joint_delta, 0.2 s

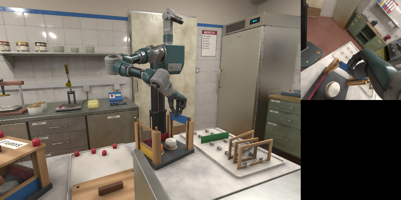R joints 50 71 -65 93 119 -70 -85, 441 -272 176, -1 8 -100, -7 99 8, 1, tips 14 38 124, 23 55 125, 6 54 125, -10 43 56, -22 42 51. Torso joints 891. Base. Camera 1026 -809 406, -82 53 -19, 55 84 -2

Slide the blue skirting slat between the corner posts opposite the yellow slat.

R477485495479496513472499t501511497i499494498m500494497r500500501l501500500 B500500500
